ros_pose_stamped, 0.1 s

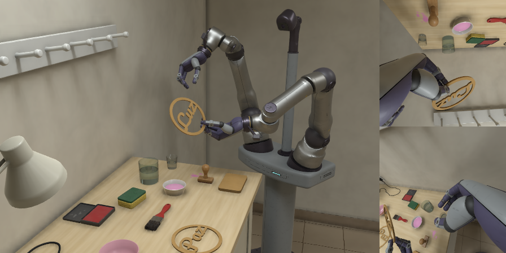R 541 -86 368, 44 57 -69, 58 -77 -27, 28, tips 16 29 137, 24 73 138, 5 74 137, -14 74 134. L 635 130 252, 84 -31 44, -14 66 74, 0, tips 17 -42 137, 23 -58 138, 5 -56 137, -12 -54 134. Camera 1548 1228 732, -57 -75 -32, -79 61 -1
right_pose: {position: {x: 0.5410, y: -0.0860, z: 0.3681}, orientation: {x: -0.887, y: -0.241, z: -0.314, w: 0.238}}
right_gripper: {position: 0.0275}
right_thumb: {thumb_x: 0.0162, thumb_y: 0.0294, thumb_z: 0.1369}
right_index: {index_x: 0.0244, index_y: 0.0731, index_z: 0.1381}
right_middle: {middle_x: 0.0055, middle_y: 0.0739, middle_z: 0.1374}
right_ring: {ring_x: -0.0138, ring_y: 0.0741, ring_z: 0.1340}
left_pose: {position: {x: 0.6353, y: 0.1300, z: 0.2516}, orientation: {x: 0.325, y: 0.417, z: 0.255, w: 0.809}}
left_gripper: {position: 0.0000}
left_thumb: {thumb_x: 0.0172, thumb_y: -0.0421, thumb_z: 0.1368}
left_index: {index_x: 0.0230, index_y: -0.0578, index_z: 0.1382}
left_middle: {middle_x: 0.0055, middle_y: -0.0565, middle_z: 0.1371}
left_ring: {ring_x: -0.0120, ring_y: -0.0538, ring_z: 0.1340}

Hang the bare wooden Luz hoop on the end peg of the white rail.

right_pose: {position: {x: 0.5599, y: -0.0708, z: 0.3784}, orientation: {x: -0.884, y: -0.172, z: -0.348, w: 0.262}}
right_gripper: {position: 0.0280}
right_thumb: {thumb_x: 0.0161, thumb_y: 0.0290, thumb_z: 0.1370}
right_index: {index_x: 0.0242, index_y: 0.0733, index_z: 0.1382}
right_middle: {middle_x: 0.0055, middle_y: 0.0741, middle_z: 0.1375}
right_ring: {ring_x: -0.0142, ring_y: 0.0740, ring_z: 0.1341}
left_pose: {position: {x: 0.6326, y: 0.0881, z: 0.2793}, orientation: {x: 0.277, y: 0.428, z: 0.246, w: 0.824}}
left_thumb: {thumb_x: 0.0175, thumb_y: -0.0623, thumb_z: 0.1288}
left_index: {index_x: 0.0220, index_y: -0.0441, index_z: 0.1323}
left_middle: {middle_x: 0.0055, middle_y: -0.0533, middle_z: 0.1354}
left_ring: {ring_x: -0.0122, ring_y: -0.0509, ring_z: 0.1327}
